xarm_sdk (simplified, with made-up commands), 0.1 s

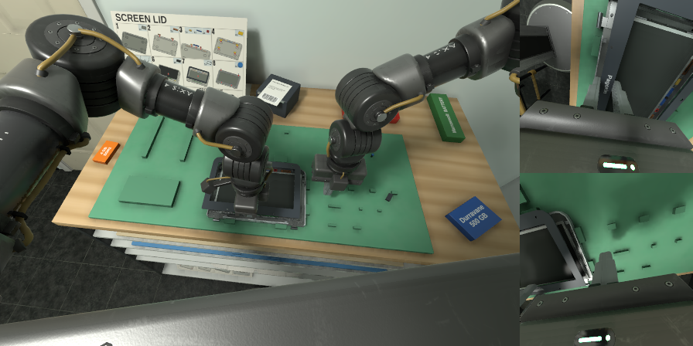R 395 -222 69, 0 0 -100, -23 -97 0, 0. L 378 -17 52, 0 0 -100, 97 -23 0, 23. Base. Head -7 58. Camera 118 -9 626, 53 -7 -85, -13 -99 0
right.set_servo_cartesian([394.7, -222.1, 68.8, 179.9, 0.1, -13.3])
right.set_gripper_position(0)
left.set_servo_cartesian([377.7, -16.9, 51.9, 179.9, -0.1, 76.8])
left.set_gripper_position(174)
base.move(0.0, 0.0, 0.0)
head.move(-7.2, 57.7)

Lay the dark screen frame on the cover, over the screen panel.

right.set_servo_cartesian([395.0, -221.6, 68.8, 179.8, 0.1, -13.3])
left.set_servo_cartesian([367.7, -28.4, 41.5, 179.8, 0.1, 76.7])
left.set_gripper_position(107)
head.move(-7.0, 57.7)
